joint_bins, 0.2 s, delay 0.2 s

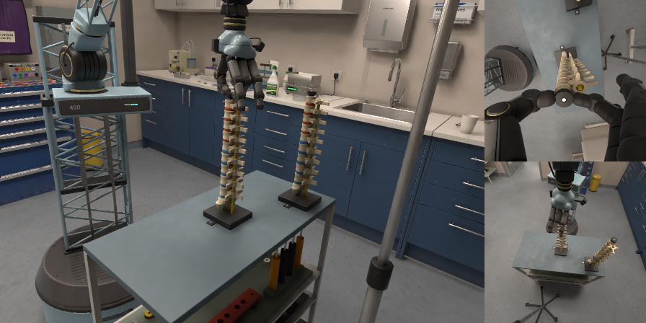R joints -21 30 6 85 -3 65 25, 710 311 391, 0 0 -100, 100 5 0, 25, tips 0 -27 158, 30 95 176, 0 21 160, -30 98 176. Torso joints 572. Camera 1521 -140 557, -79 49 -36, 50 86 6

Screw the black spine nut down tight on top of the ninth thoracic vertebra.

117 129 113 127 135 129 193 16 128 128 128 128 128 128 128 128 128 128 128 128 128
